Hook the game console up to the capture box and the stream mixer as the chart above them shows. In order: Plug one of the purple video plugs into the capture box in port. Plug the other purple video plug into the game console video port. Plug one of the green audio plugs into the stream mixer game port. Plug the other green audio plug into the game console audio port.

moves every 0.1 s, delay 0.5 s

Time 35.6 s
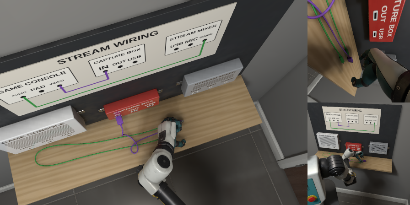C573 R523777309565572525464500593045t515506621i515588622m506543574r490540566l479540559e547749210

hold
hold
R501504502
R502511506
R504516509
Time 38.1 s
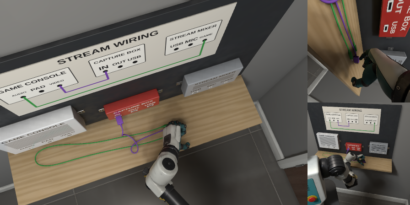C573 R527786307565572525464500593045t515506621i515588622m506543574r490540566l479540559e551751207

R493490509i501498500
R488490515i500500501
R485492518i500501500
R485494518
R488495514
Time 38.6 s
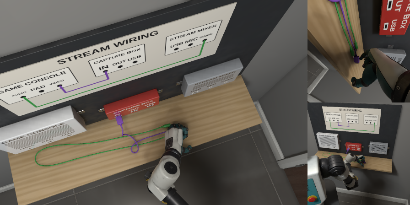C573 R528786304565572525464500593045t515506621i514589622m506543574r490540566l479540559e553752206

R493496508
hold
R500498499
hold
hold
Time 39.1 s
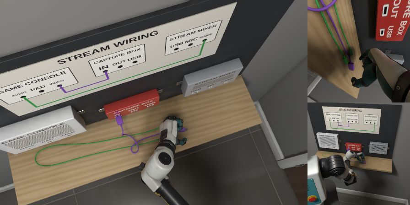C573 R523783312565572525464500593045t515506621i515588622m506543574r490540566l479540559e545748212

R501499501500505500500
R502500503500509500500
R503501505500514500500
R505503506500517500500
R505503507501517500500
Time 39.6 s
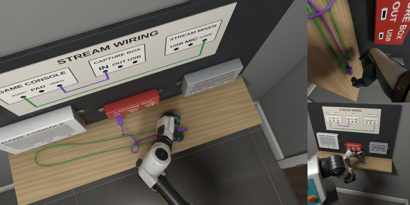C573 R521782314565572525464500593045t515506621i515588622m506543574r490540566l479540559e543747213

R505504506500516500500
R503505504500511500500
R502506502500507500500
R501507500
R501505501
